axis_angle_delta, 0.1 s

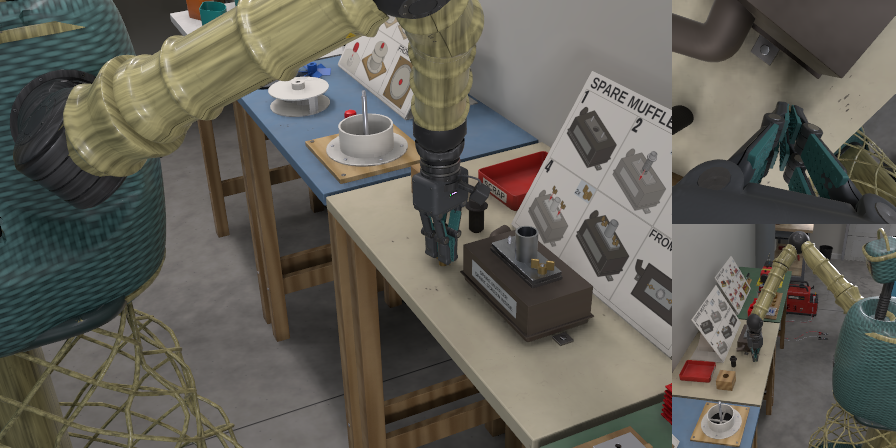R 607 -218 29, 0 1 -100, -95 -32 -1, 3. Base. Camera 44 -1318 812, 28 82 -50, 93 -37 -7

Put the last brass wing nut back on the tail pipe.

position: 0.0 0.0 2.6; rotation: 0.12 -0.98 0.15 0.1; gripper: 0.0
base: 0.0 0.0 0.0
